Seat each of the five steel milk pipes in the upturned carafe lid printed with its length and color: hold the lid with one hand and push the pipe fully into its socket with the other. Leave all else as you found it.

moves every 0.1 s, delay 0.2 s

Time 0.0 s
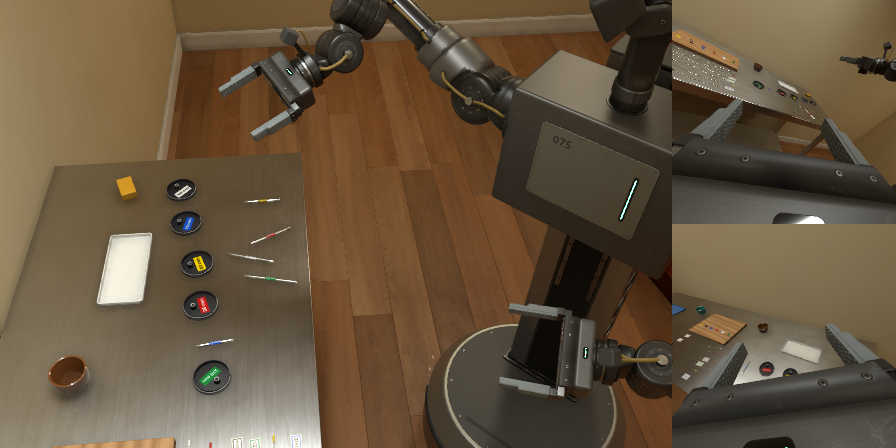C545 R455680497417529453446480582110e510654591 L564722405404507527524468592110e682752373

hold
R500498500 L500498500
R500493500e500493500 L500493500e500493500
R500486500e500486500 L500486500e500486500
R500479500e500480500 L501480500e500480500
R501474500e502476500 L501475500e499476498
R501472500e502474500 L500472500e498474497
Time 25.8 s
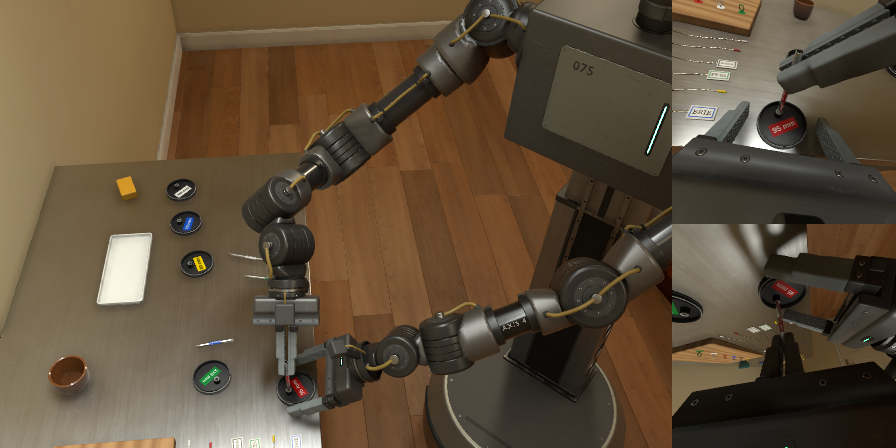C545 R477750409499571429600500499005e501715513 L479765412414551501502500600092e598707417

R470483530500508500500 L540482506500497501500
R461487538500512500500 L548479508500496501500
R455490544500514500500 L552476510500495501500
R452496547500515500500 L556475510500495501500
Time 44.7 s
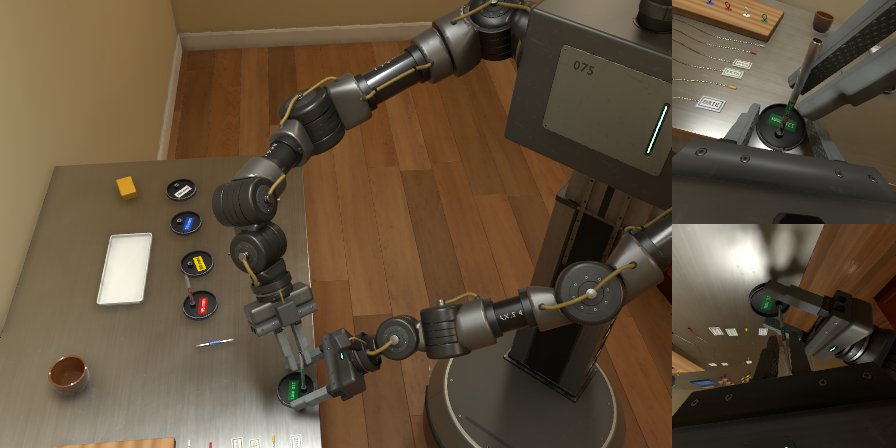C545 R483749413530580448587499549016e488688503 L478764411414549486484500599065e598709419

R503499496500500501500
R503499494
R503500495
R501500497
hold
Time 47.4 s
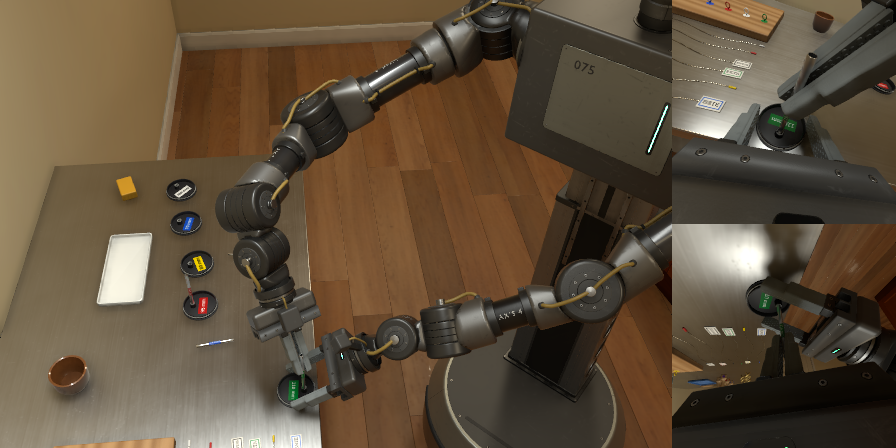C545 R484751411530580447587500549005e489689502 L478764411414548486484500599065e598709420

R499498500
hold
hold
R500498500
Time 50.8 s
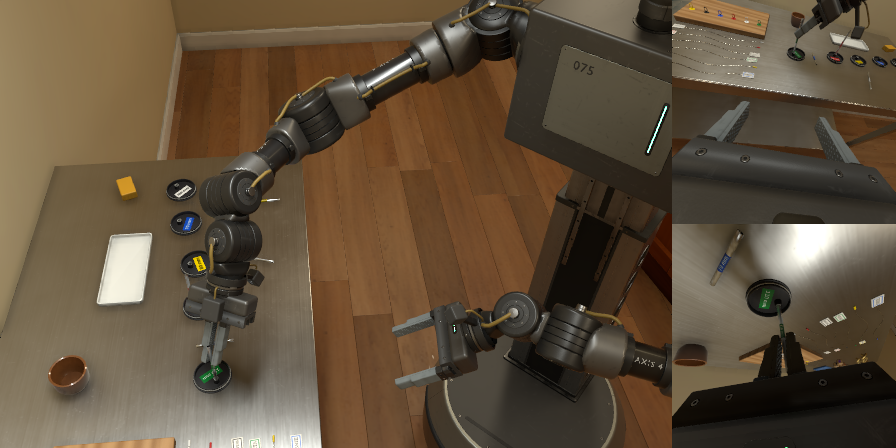C545 R444751416479581445593500464016e488691509 L524742411414552501502500600092e641715380

R502494518502496508540
R500491537505494516540
R497489555508491522531
R492489567512489526500e491489566
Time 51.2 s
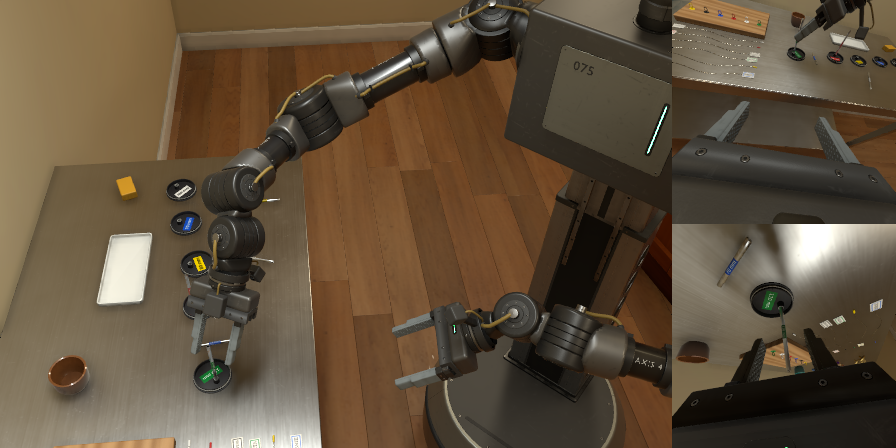C545 R445750419476580445594505467062e487692513 L524742411414552501502500600092e641715380

R488491571516489526500e493483562
R484494572519489525500
R481495573522489525500
R479497573525490523500
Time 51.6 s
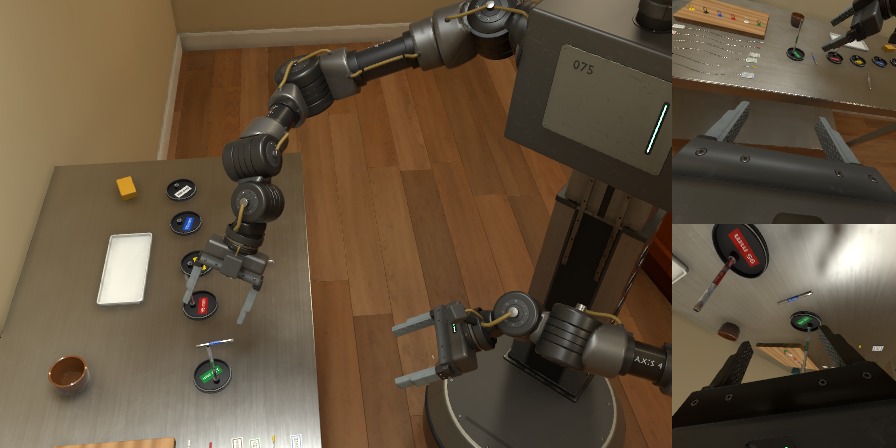C545 R442746443457577453590539483093e484689537 L524742412414552501502500600092e641715380

R478499574527491521500
R477500573529491518500
R476501572531492515500
R476502572534492512500
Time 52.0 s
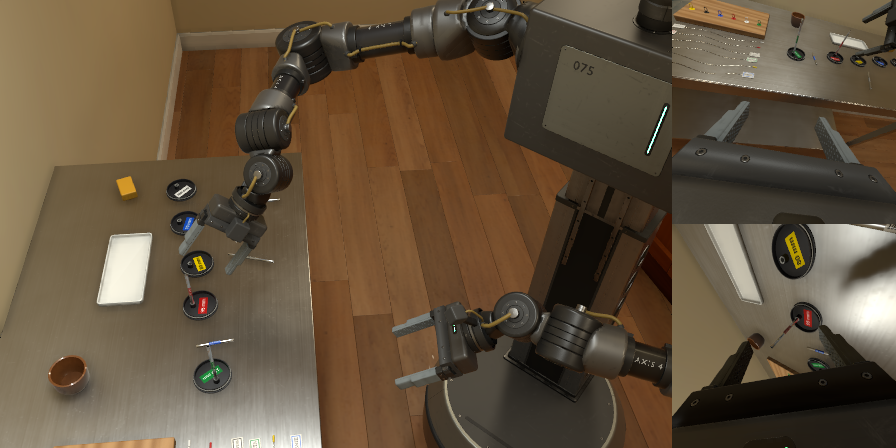C545 R435744472439573470574567512093e484682555 L524742411414552501502500600092e641715380

R475503573535493509500
R475504572536494506500
R475506572536494503500
R475509571537494499500e500493502
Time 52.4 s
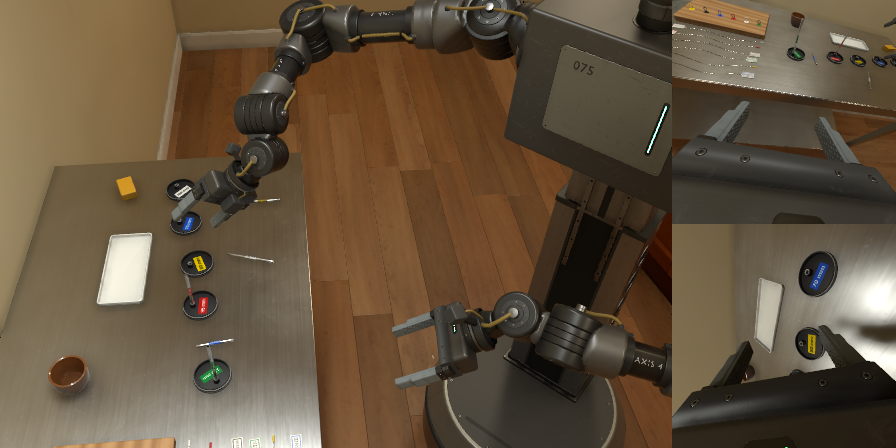C545 R425745500428570494558564550093e486676565 L524742411414552501502500600092e641715380

R476511568536495496500
R478513560533496494500
R483515548528498493500 L500500500
R489515532520499494500
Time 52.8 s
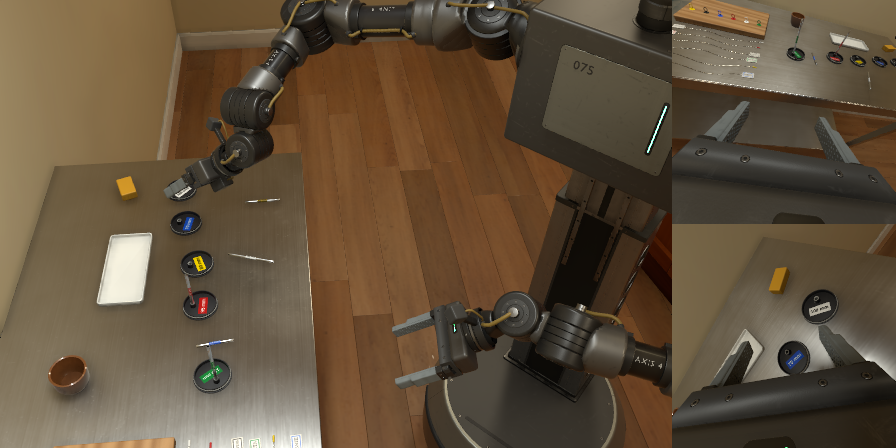C545 R415748529428565522552531580093e486674568 L524742412414552501502500600092e641715380

R494513517512499495500
R498508506506499497500
R500503501502500499500
hold
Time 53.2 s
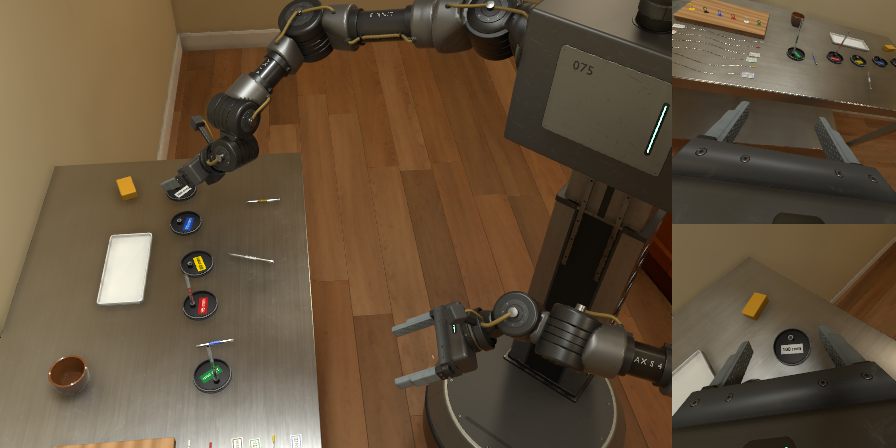C545 R410754543432562539551502586093e486676564 L523742412414552501502500600092e641715380

hold
hold
R499503500
R498507501
R497514503
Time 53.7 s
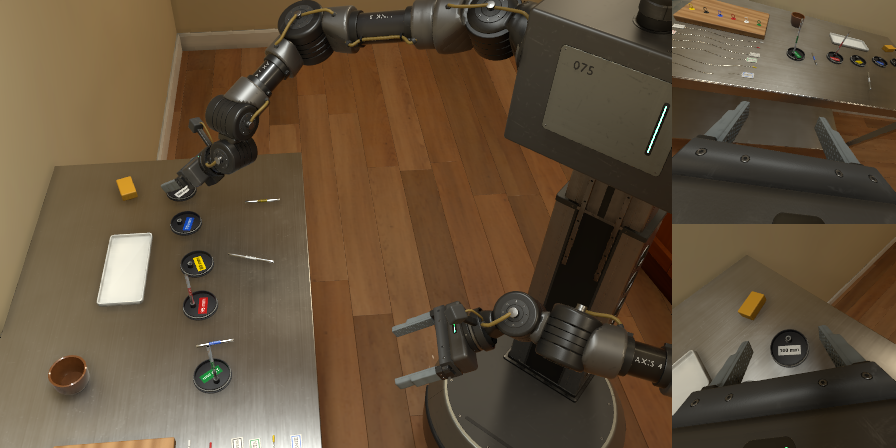C545 R410754543433562540551500586093e485677563 L524742412414552501502500600092e641715380

R495518504
R495518504
R496516503
R498511501
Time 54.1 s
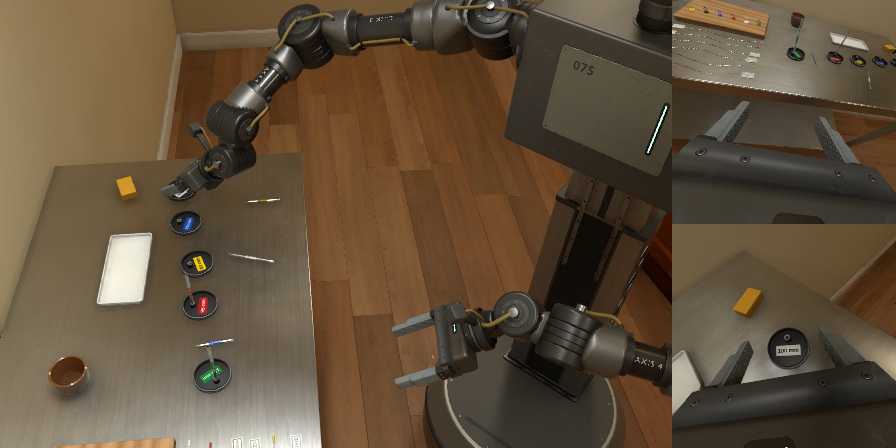C545 R409759544433562540551500586093e485679562 L524742412414552501502500600092e641715380

R499506501
R500503500
R500501500
hold
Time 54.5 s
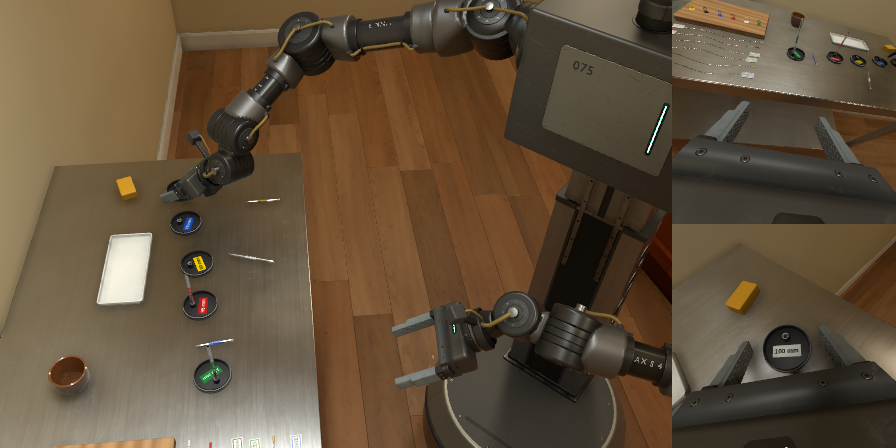C545 R408764545433562540551500586093e486682560 L524742412414552501502500600092e641715380

hold
R500500500500500500467
hold
hold
hold
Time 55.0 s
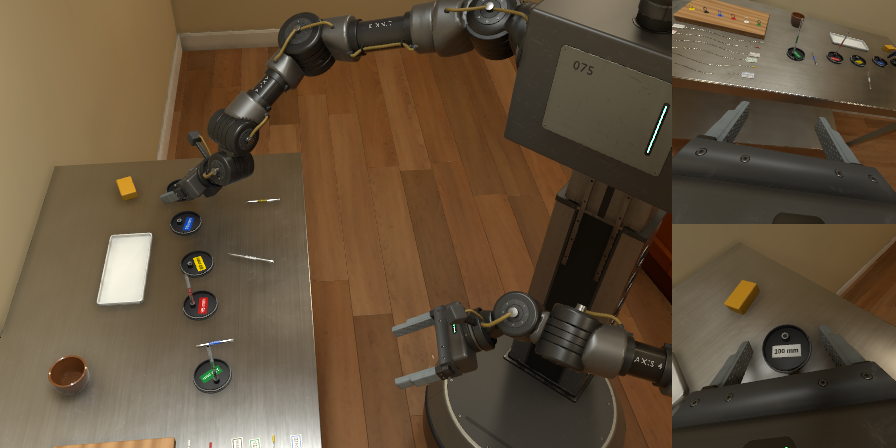C545 R407765545433562540551500586093e486682560 L524742412414552501502500600092e641715380

hold
hold
R502497497500499500493
R505491491500496500500
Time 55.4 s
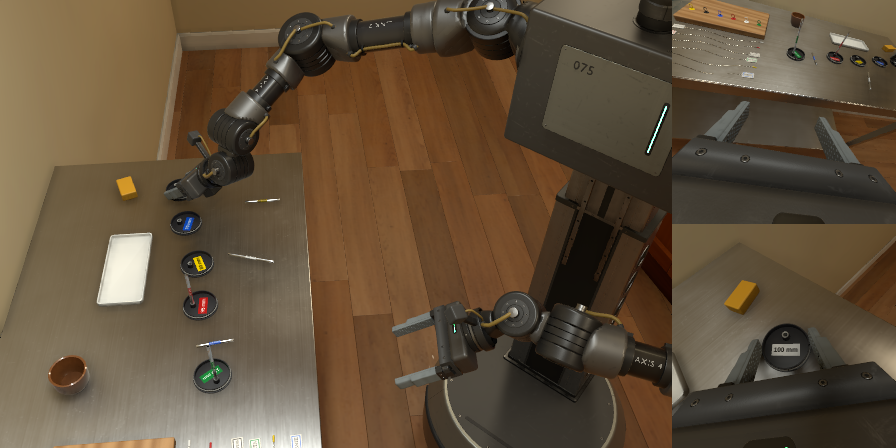C545 R407765545433562540551500586065e486682560 L524742412414552501502500600092e641715380

R511485477500492500504
R520483461500487500500
R527485446500484500500
R531488438500482500500
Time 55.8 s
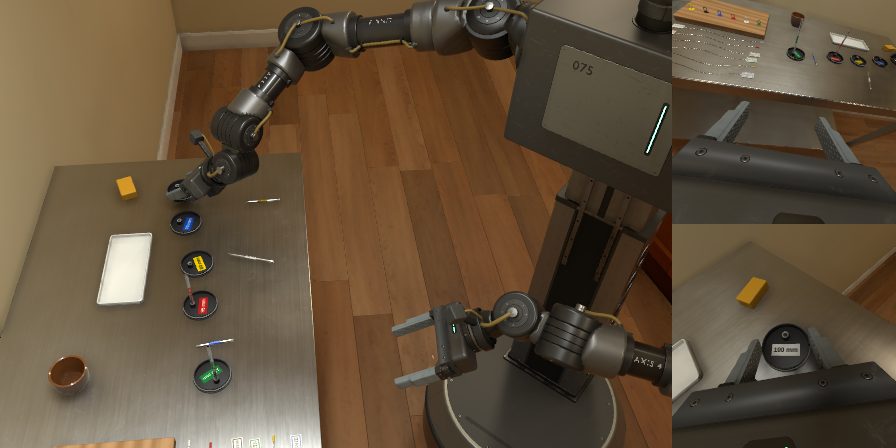C545 R410761539430562535545500589065e486680562 L523742412414552501502500600092e641715380

R533491434500481500500
R533494434500481500500e496502485
R534496434500481500500e495503481
R534497434500481500500
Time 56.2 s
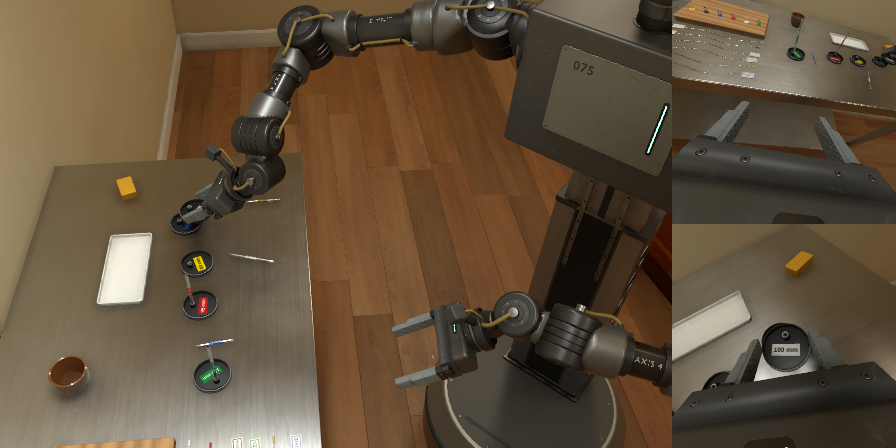C545 R422757516424562517522500598065e485679561 L524742412414552501502500600092e641715380

R535498435500481500500
R535498434500481500500
R535498435500481500500
R535499435500481500500
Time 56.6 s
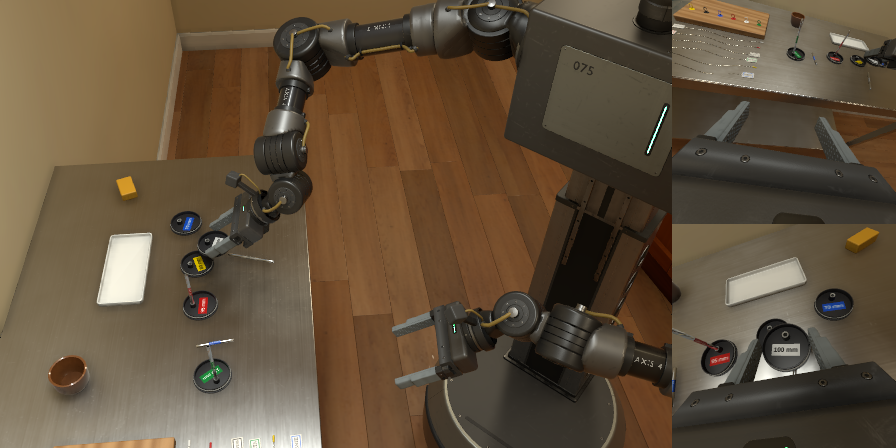C545 R436755490422562497496500600065e483681553 L524742412414552501502500600092e641715380

R536501434500481500500e496503468
R536501435499481500500e497500466
R537502434499480500500e498498463
R536503436500481500500
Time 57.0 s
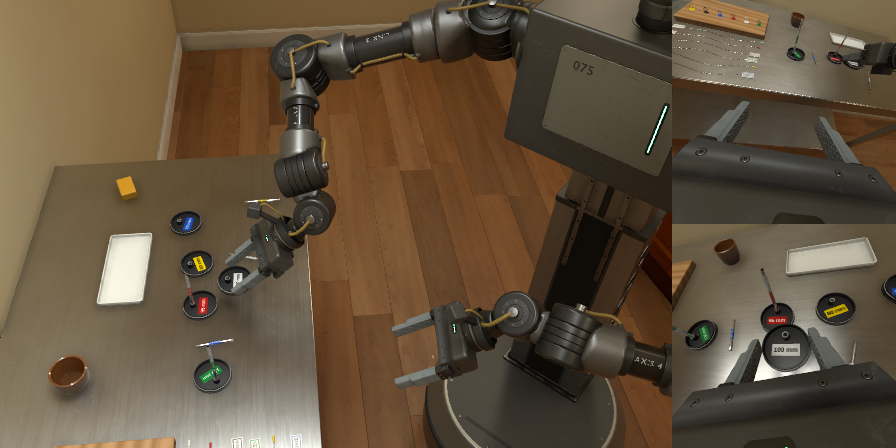C545 R449756464425562477471500596065e482684542 L524742412414552501502500600092e641715380

R537504435500481500500
R537505435500481500500
R537507437499481500500
R534508442499482500500
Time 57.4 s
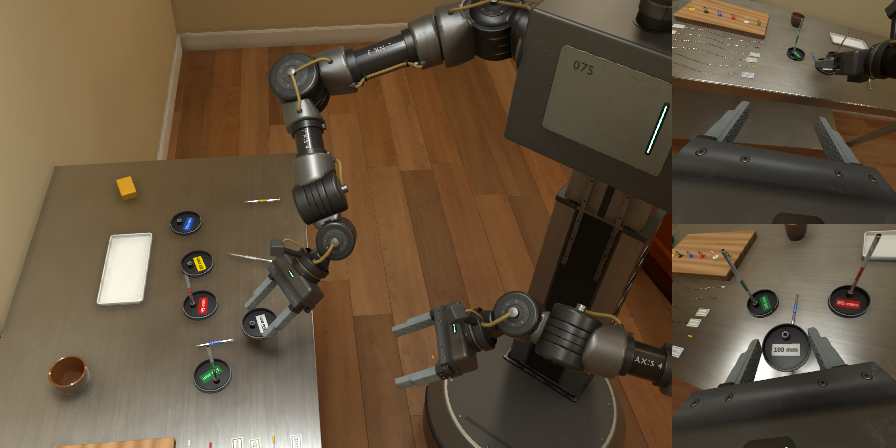C545 R463757438433562459447499585065e482684526 L524742412414552501502500600092e641715380

R529510452500485499500
R522511461500488499500
R516512473500491500500
R509511485500494500500
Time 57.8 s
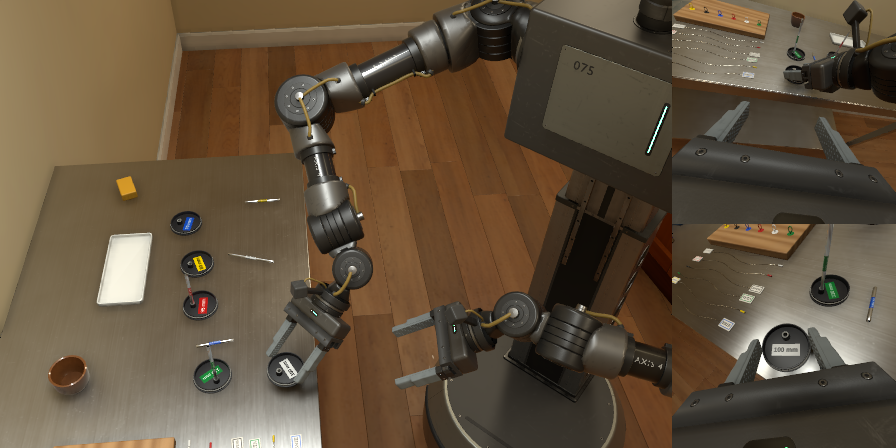C545 R476761416444562445430500571065e485685510 L524742411414552501502500600092e641715380

R504508494500496500500
hold
hold
hold
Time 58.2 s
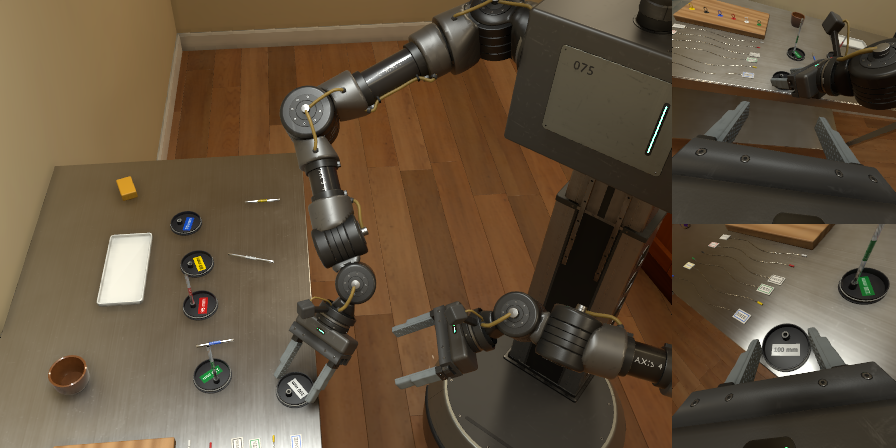C545 R479765410449562441424500565065e488687504 L524742412414552501502500600092e641715380

hold
R500500500500500500516
hold
hold
hold
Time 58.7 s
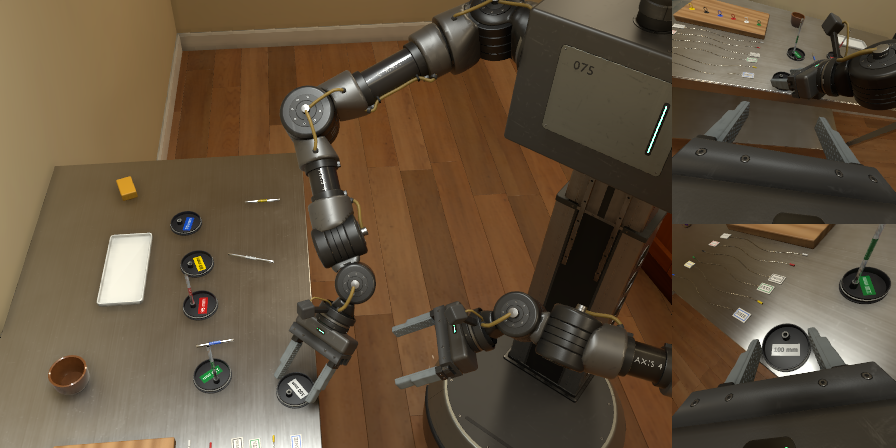C545 R479765411449562440424500565066e488687504 L524742412414552501502500600092e641715380

R500498501500501500500
R500493505499503500500
R499486513499506500500 L499500500
R495481531500512500500e493496519 L491501500
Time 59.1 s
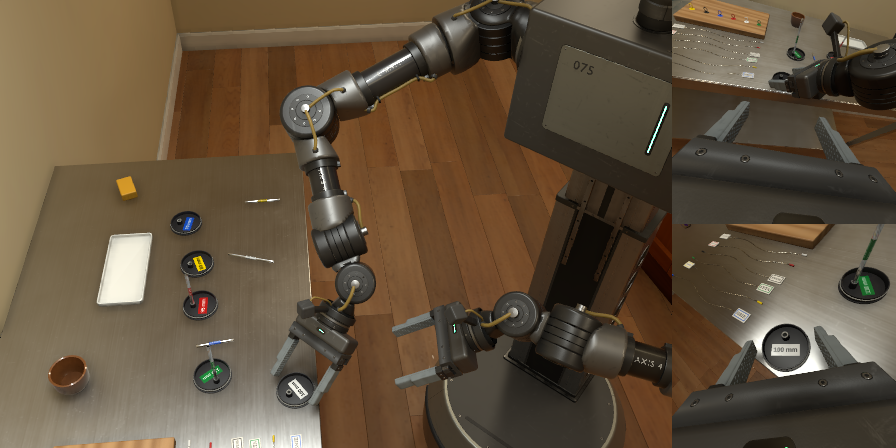C545 R479764411449562441424500565081e488687504 L524742412414552501502500600092e641715380

R491479548500517500500e492500530 L480502501
R487482561500520500500 L462506501
R486487565500521501500 L448509501
R486491556500518501500 L449510501
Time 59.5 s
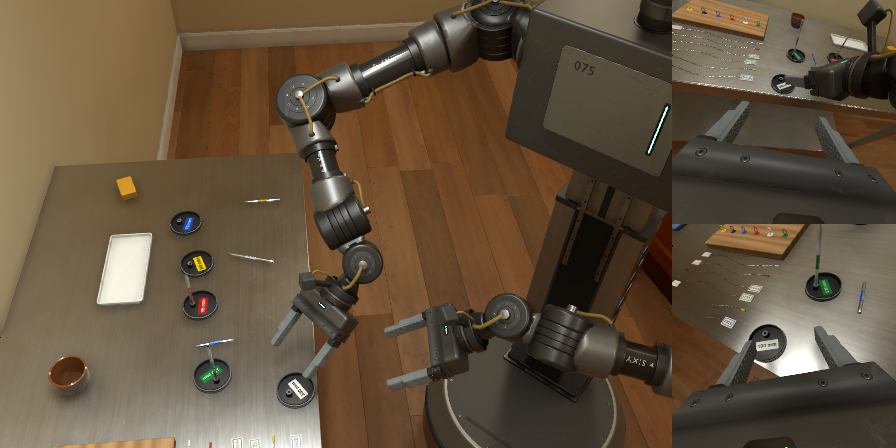C545 R477757424439562450437500577081e485686512 L519743411414552501502500600092e638714381

R488495546500515501500 L457510501
R491496538500513501500e517538524 L464509500
R493497535500512501500e526548523 L468509500
R492498537500512500500e535555529 L471510500
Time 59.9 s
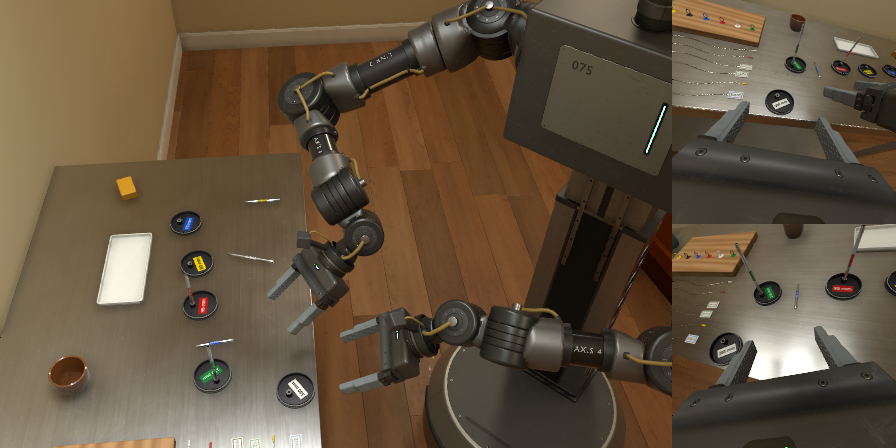C545 R472753445429561465456501590081e487696527 L499747412414552501502500600092e622712389

R490500540500513500500e538552534 L474510500
R490500543501513501500 L475509501
R489500549501516501500 L479510501
R487501559500519501500 L485510500
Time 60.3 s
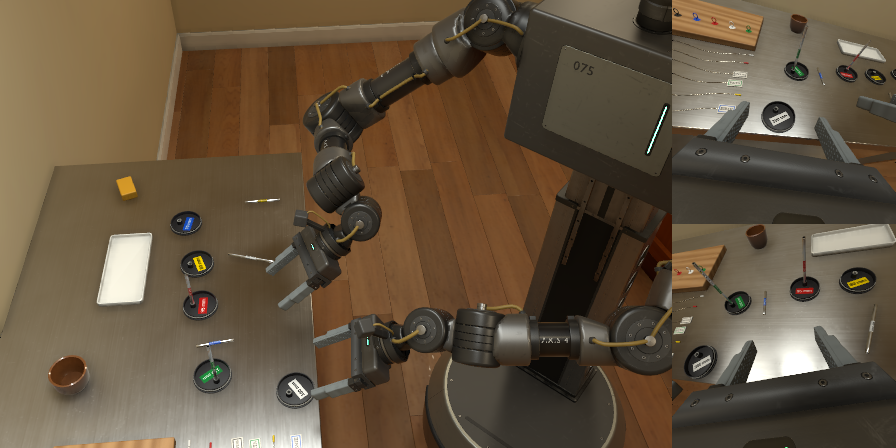C545 R469752459425561476471501596081e498714538 L488751412414552502502500600092e611709397

R487503562500520501500 L491508499
R487505558501518501500
R491507542501514501500
R494509526500509501500
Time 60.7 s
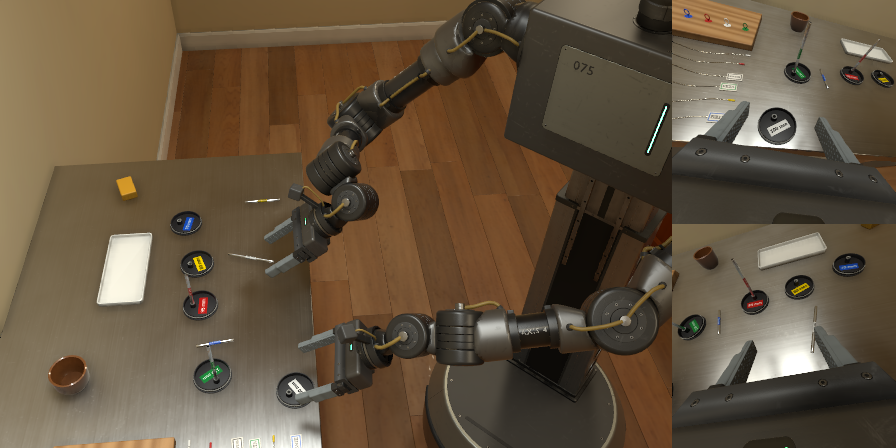C545 R464753481421561495494501600081e511725552 L482754412414552501502500600092e604706404

R497507512500505501500 L501501499
hold
hold
hold
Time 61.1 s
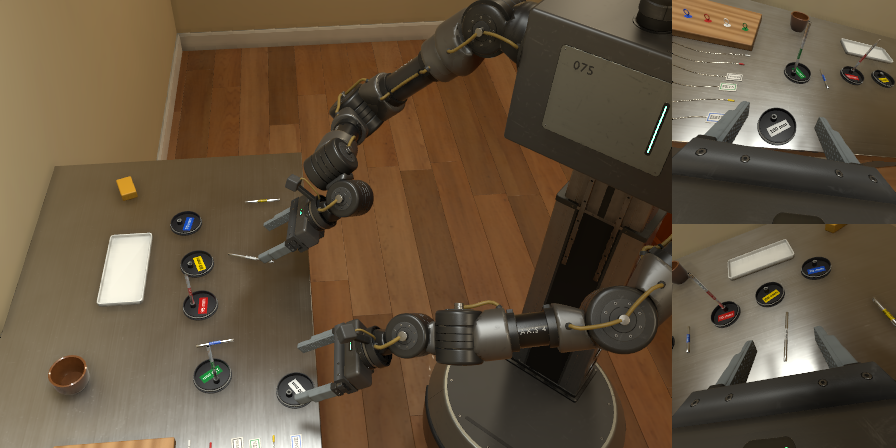C545 R462755491420560504505500600081e512724559 L482754412414552501502500600092e604706404

R500501500500500500460 L500500500
R499504499500500500460 L499503499
R497508498500500500460 L497507499
R494514497500500500460 L494513499
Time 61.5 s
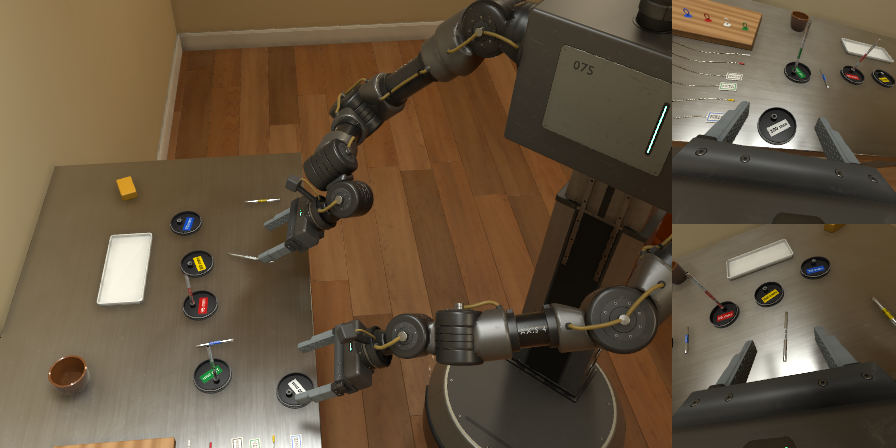C545 R462756491420560504505500600081e512724559 L482755412414552501502500600092e604706404

R492518498500500500464 L492518499
R492519499 L492518499
R494517499 L493516499
R496511499500500499500 L496511499
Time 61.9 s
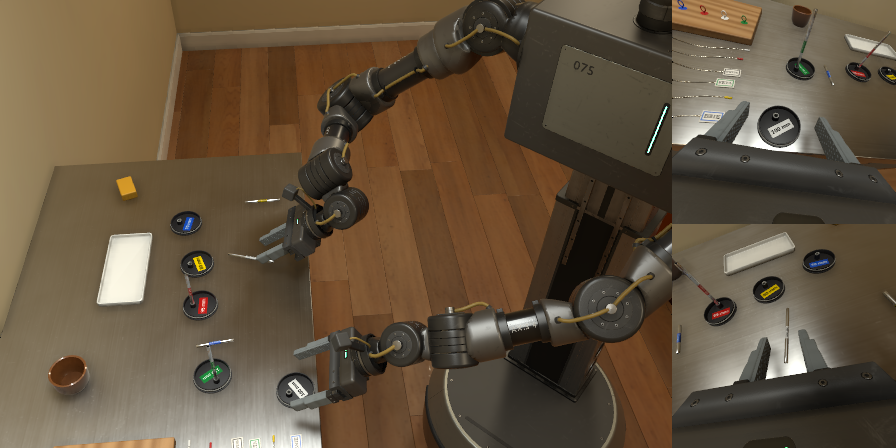C545 R459762490420559504505500600033e505718557 L480760412414552501502500600092e601706409

R498507500 L498507500
hold
hold
hold
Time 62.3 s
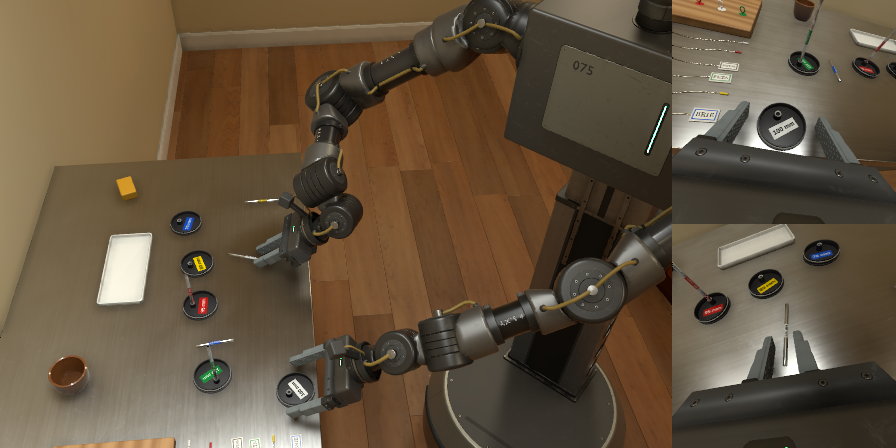C545 R458766490420560504506500600027e499712554 L478764411414552501502500600092e596704416

R500501500500500500473 L500500499500500500468
hold
hold
hold
hold
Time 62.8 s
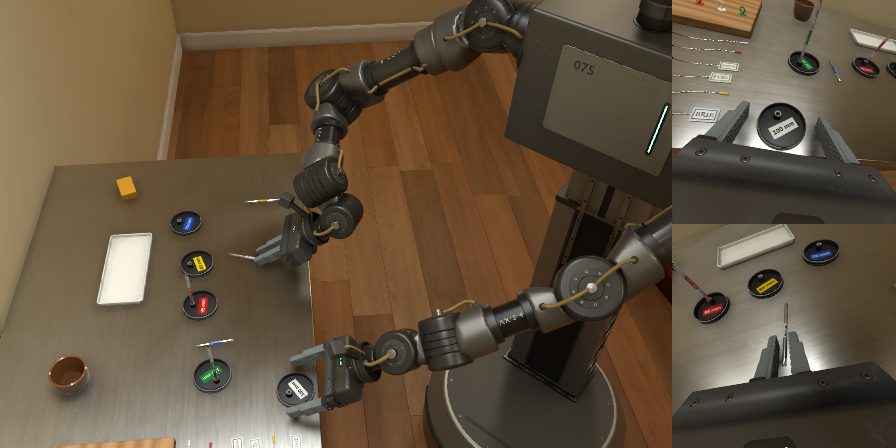C545 R458766490420560504506500600007e498711554 L478764411414551501502500600085e596704417

L500500500
hold
L500500500500500500492
hold
hold
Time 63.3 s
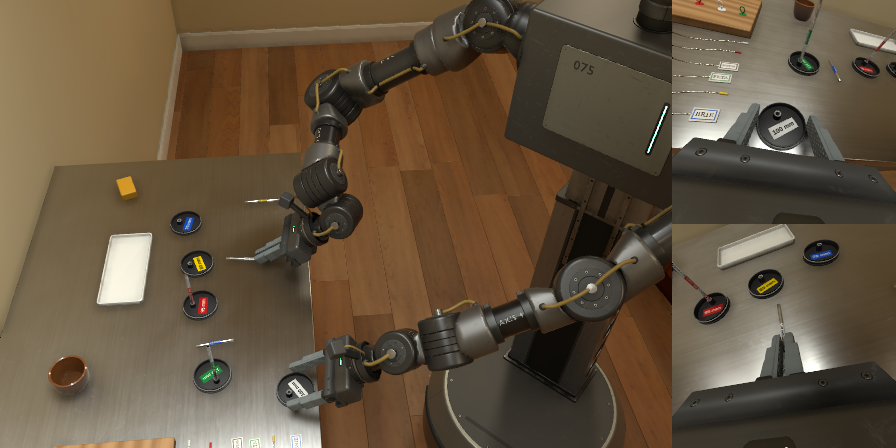C545 R458766490420560505506500600005e498711553 L478764411414552501502500600065e596704416

R501496498
R501490496498500499500 L500501500
R502482488491501499500 L500501500
R504477478481501498500
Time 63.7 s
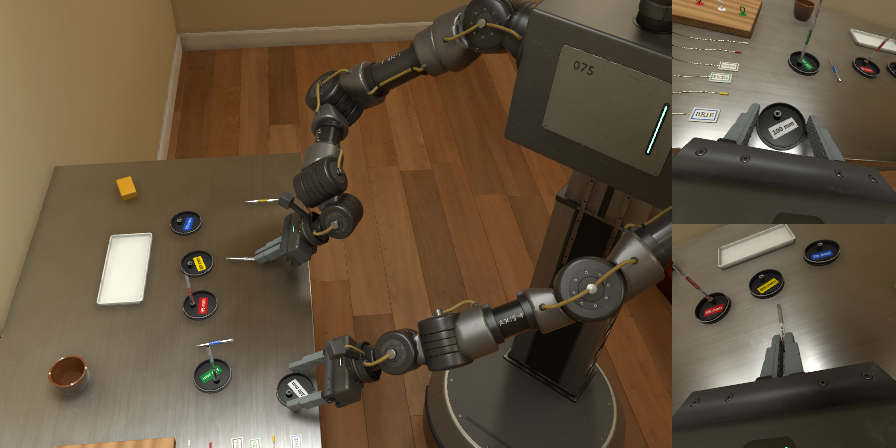C545 R458765489420560504505500600005e499712554 L478764411414551501502500600065e596704416

R506476467471502494500
R507477462464503490500
R508481460463504486500e476460510
R509482460463504482500e485470510
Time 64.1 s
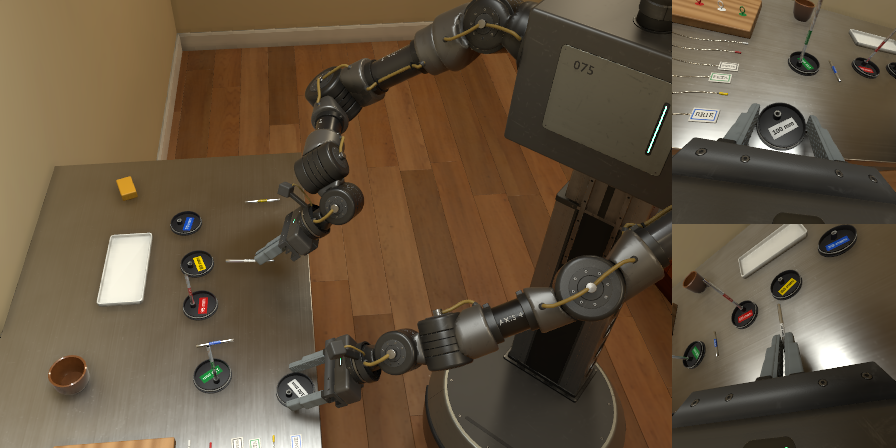C545 R459757480423563489509528596005e499711556 L478764411414551501502500600065e596704417

R510484458466504478500e495489504
R510484458469505476500e498499498
R511486457472506473500
R512488458475507471500
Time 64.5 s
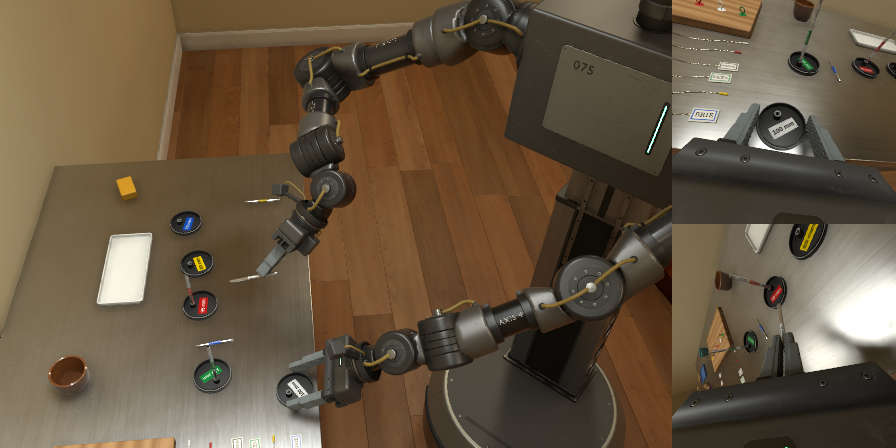C545 R463750464438568461526564572005e493700558 L478764411414551501502500600065e596704417

R512489459479507469500
R512489459482508468500
R512490460487509466500
R512491460491509466500
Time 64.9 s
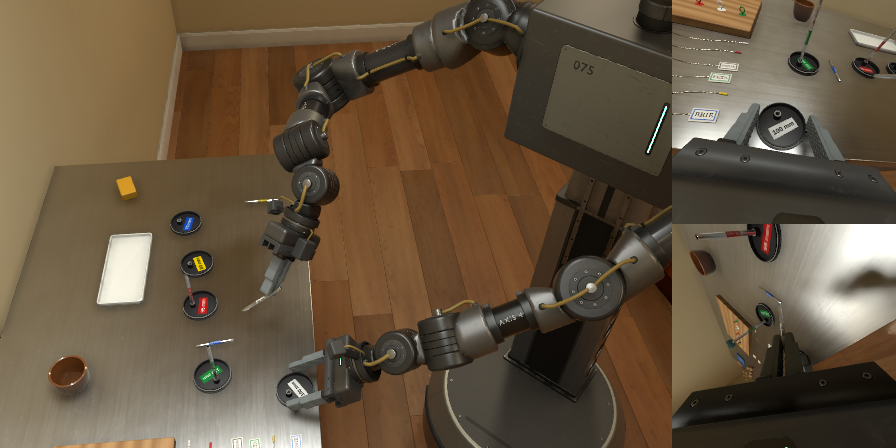C545 R467745448461573443559567545005e492702552 L478764412414551501502500600065e596704417

R512492460495510466500
R512494460498510466500
R512496460501511467500e494486447
R512498461504511469500e492476449
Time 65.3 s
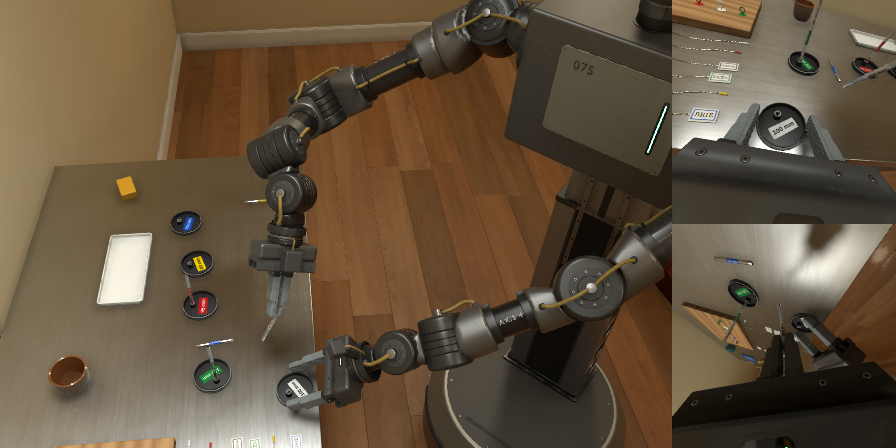C545 R472742432488577438589537528005e490703536 L478764412414551501502500600065e596704417

R510500464505508478500e495476455
R508502468503504488500e500484462
R506507474502502495500
R503510482
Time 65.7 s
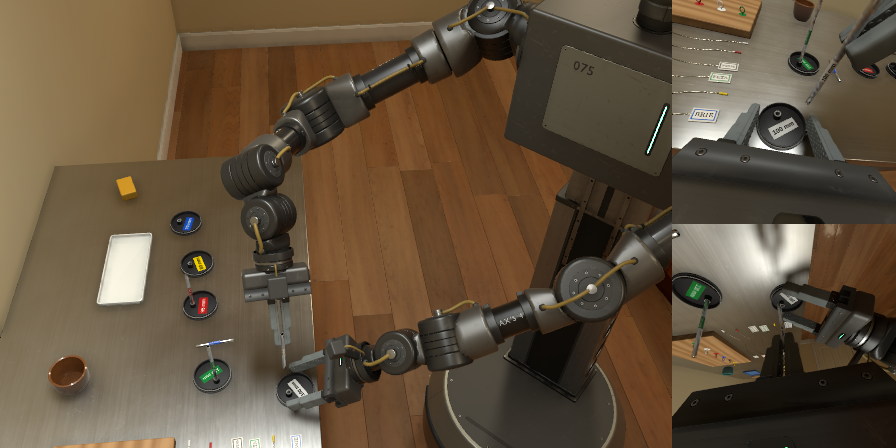C545 R476742417510580441599501517005e488696517 L478764411414551501502500600065e596704416

R501510490
R500507496
R500504499
hold
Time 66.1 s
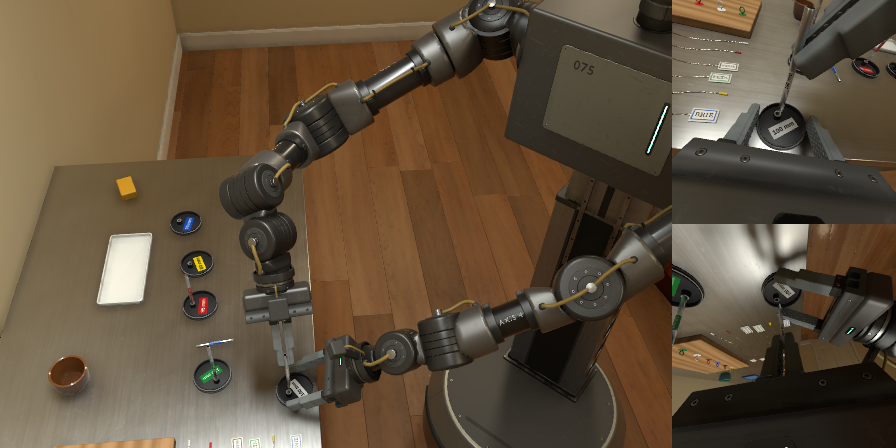C545 R477745411511581442599498516005e490695508 L478764411414551501502500600065e596704417

hold
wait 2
R500503499
R499505499
R499506499
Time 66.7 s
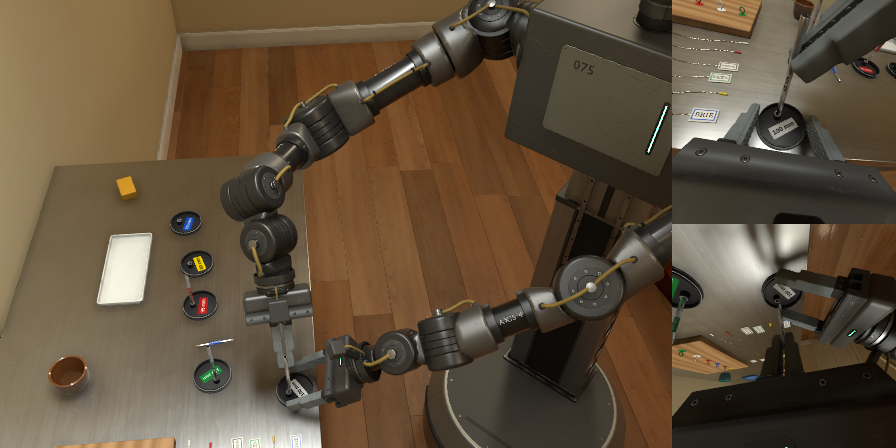C545 R477746411511581442599498516005e490695507 L478764411414551501502500600065e596704417

R499504500
R500504500
R500504500
R500505500
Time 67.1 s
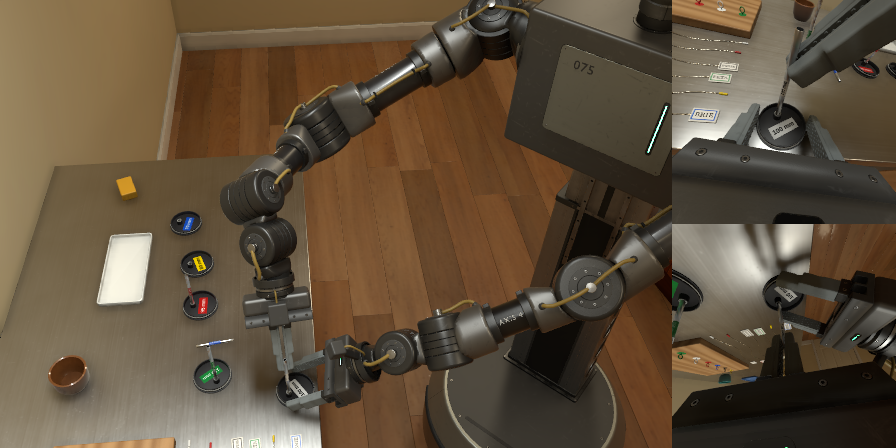C545 R477748410511581442599498516005e490696507 L478764411414551501502500600065e596704417

R501505500
R501503500
R500501500
hold
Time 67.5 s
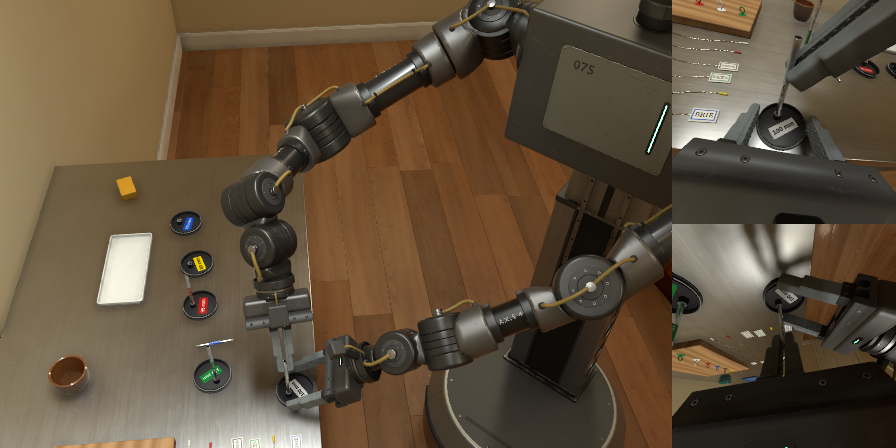C545 R477749410511580441599498516005e491696507 L478764411414551501502500600065e595704417

hold
hold
R500500500500500500511
hold
hold
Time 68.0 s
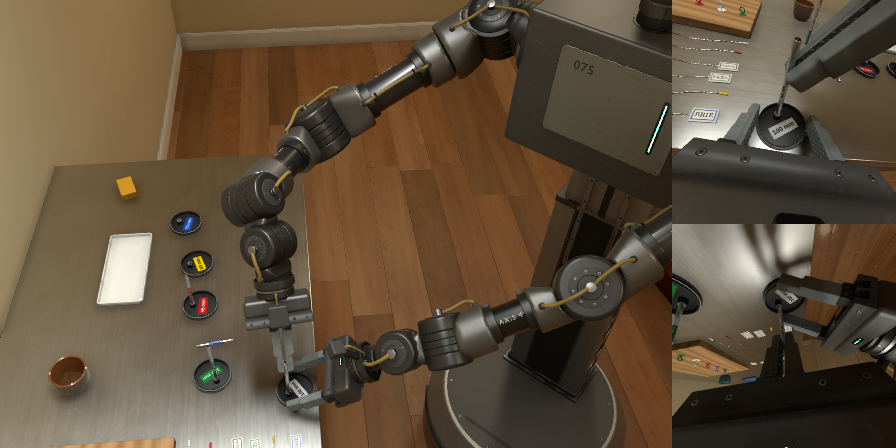C545 R477749410511580442599498516005e491696507 L478764411414551501502500600065e596704417

hold
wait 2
R501500498500500501500
R501500495
R501500493500500502500
